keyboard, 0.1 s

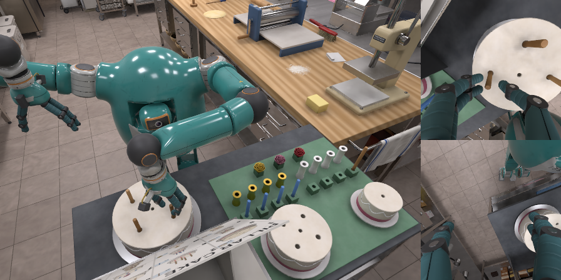R -490 489 558, 0 100 0, 100 0 8, 126, tips 0 -75 146, 12 74 147, -12 74 147. L -132 624 366, 8 100 1, -93 7 37, 26, tips 0 22 146, 12 -21 147, -12 -21 147. Base. Camera 786, -2 71 71, 100 2 0

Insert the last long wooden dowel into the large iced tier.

L> d10 r9 w3
